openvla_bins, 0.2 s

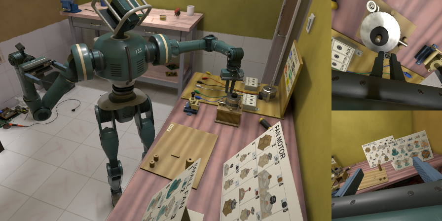R -438 -136 914, 84 38 -38, -53 49 -69, 110. L 344 -107 1292, -2 82 57, -100 -3 1, 14. Base. Camera 804, 3 -82 -57

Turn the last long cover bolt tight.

128 128 128 128 128 128 255 128 128 128 128 179 163 1 128 128 128
